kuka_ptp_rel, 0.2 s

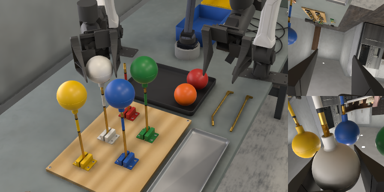R joints 20 16 102 -28 75 0, 585 -63 257, 82 58 0, -58 82 0, 75. L joints 9 -6 101 19 91 1, 501 232 269, 91 -13 -40, 14 99 -1, 75. Camera 1339 393 842, -73 -32 -60, -37 93 -4

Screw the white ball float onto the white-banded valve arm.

R: PTP_REL {A1 -1.24, A2 -5.32, A3 6.41, A4 -0.76, A5 -1.59, A6 -0.02}
L: GRIP(74.7)
